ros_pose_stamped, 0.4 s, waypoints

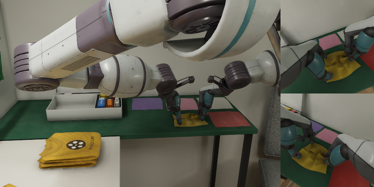R 510 -211 22, 7 26 -96, 96 -27 0, 0, tips 22 43 155, 26 62 154, 9 56 79. L 546 -110 22, -10 -26 -96, -93 37 0, 42, tips 21 -15 153, 21 -100 155, 9 -55 93. Base. Camera -345 500 519, 84 -41 -35, -44 -90 -1
right_pose: {position: {x: 0.5095, y: -0.2108, z: 0.0220}, orientation: {x: -0.790, y: -0.599, z: -0.108, w: 0.080}}
right_gripper: {position: 0.0000}
right_thumb: {thumb_x: 0.0218, thumb_y: 0.0428, thumb_z: 0.1552}
right_index: {index_x: 0.0258, index_y: 0.0619, index_z: 0.1542}
right_middle: {middle_x: 0.0088, middle_y: 0.0558, middle_z: 0.0785}
left_pose: {position: {x: 0.5461, y: -0.1096, z: 0.0222}, orientation: {x: 0.557, y: -0.818, z: 0.080, w: 0.117}}
left_gripper: {position: 0.0419}
left_thumb: {thumb_x: 0.0211, thumb_y: -0.0152, thumb_z: 0.1534}
left_index: {index_x: 0.0212, index_y: -0.1003, index_z: 0.1546}
left_middle: {middle_x: 0.0088, middle_y: -0.0547, middle_z: 0.0933}
base: {forward: 0.0000, left: 0.0000, turn_left: 0.000}

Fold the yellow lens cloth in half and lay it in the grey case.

right_pose: {position: {x: 0.5105, y: -0.2117, z: 0.0182}, orientation: {x: -0.794, y: -0.593, z: -0.111, w: 0.077}}
right_thumb: {thumb_x: 0.0220, thumb_y: 0.0601, thumb_z: 0.1510}
right_index: {index_x: 0.0273, index_y: 0.0534, index_z: 0.1515}
right_middle: {middle_x: 0.0088, middle_y: 0.0551, middle_z: 0.0793}
left_pose: {position: {x: 0.5468, y: -0.1099, z: 0.0188}, orientation: {x: 0.557, y: -0.818, z: 0.080, w: 0.117}}
left_gripper: {position: 0.0374}
left_thumb: {thumb_x: 0.0215, thumb_y: -0.0197, thumb_z: 0.1534}
left_index: {index_x: 0.0212, index_y: -0.0968, index_z: 0.1546}
left_middle: {middle_x: 0.0088, middle_y: -0.0547, middle_z: 0.0934}
base: {forward: -0.0006, left: -0.0004, turn_left: 0.000}
